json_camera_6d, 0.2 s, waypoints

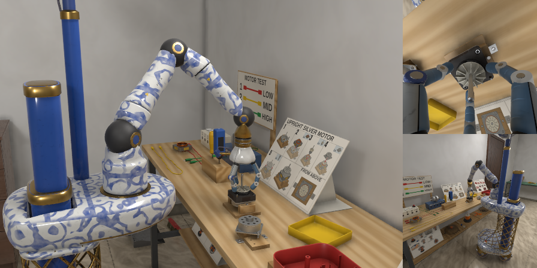R 144 185 1516, -2 97 24, 63 -18 75, 65, tips 0 -41 146, 35 20 146, -35 20 146. Base. Camera 656, 0 -97 -25
{"arm": {"position": [0.144, 0.185, 1.516], "rotation": [-0.773, -0.167, 0.613, 0.635, -0.180, 0.752], "gripper": 0.065, "thumb": [0.000, -0.041, 0.146], "index": [0.035, 0.020, 0.146], "middle": [-0.035, 0.020, 0.146]}, "base": [0.000, 0.000, 0.000]}

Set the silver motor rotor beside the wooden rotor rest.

{"arm": {"position": [0.144, 0.190, 1.518], "rotation": [-0.772, -0.166, 0.613, 0.635, -0.182, 0.750], "gripper": 0.067, "thumb": [0.000, -0.042, 0.146], "index": [0.036, 0.020, 0.146], "middle": [-0.036, 0.020, 0.146]}, "base": [0.000, 0.000, 0.000]}
